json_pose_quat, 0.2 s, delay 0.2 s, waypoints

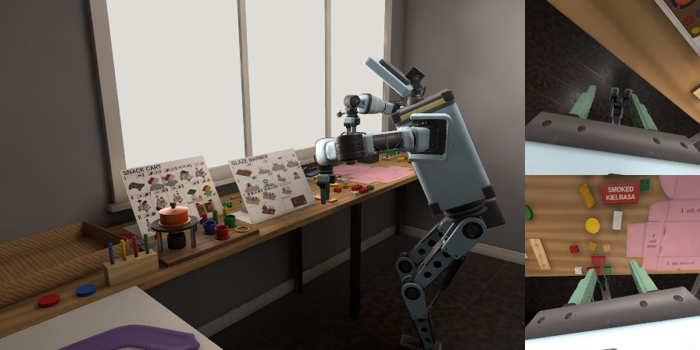R 450 -353 272, 0 0 -100, -20 -98 0, 59. L 450 232 79, 0 -1 -100, 1 -100 1, 58. Base. Camera 21 1876 584, 40 -89 -22, -92 -40 -4
{"right": {"position": [0.450, -0.353, 0.272], "rotation": [0.001, -0.995, 0.099, 0.002], "gripper": 0.059}, "left": {"position": [0.450, 0.232, 0.079], "rotation": [0.003, 1.000, 0.007, -0.002], "gripper": 0.058}, "base": [0.000, 0.000, 0.000]}

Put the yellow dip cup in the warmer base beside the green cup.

{"right": {"position": [0.450, -0.352, 0.271], "rotation": [-0.002, -0.995, 0.097, 0.004]}, "left": {"position": [0.450, 0.233, 0.079]}, "base": [-0.034, -0.070, -0.002]}
